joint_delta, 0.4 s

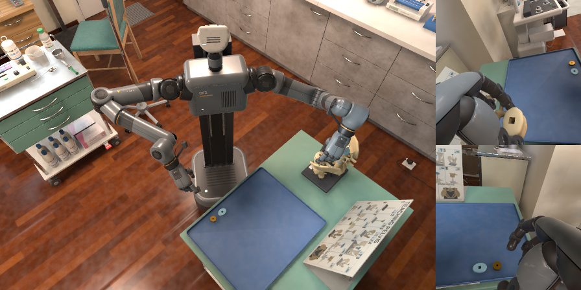R joints 44 96 -51 141 72 -38 69, 483 -145 225, -12 45 -89, 99 15 -6, 28, tips 17 16 108, 27 77 109, 6 43 74, -13 40 67. L joints 15 65 23 110 95 -99 3, 483 385 332, -17 -21 -96, -88 47 5, 21, tips 17 -20 123, 26 -70 125, 6 -45 63, -14 -42 56. Torso joints 663. Base. Camera 1100 -79 1389, -57 4 -82, 11 99 -3

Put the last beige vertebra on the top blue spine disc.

R500500500500499500500499t500500500i500500500m500500500r500500500 L401580601386577486375485t503487498i499513496m500500500r500500500 B500500500
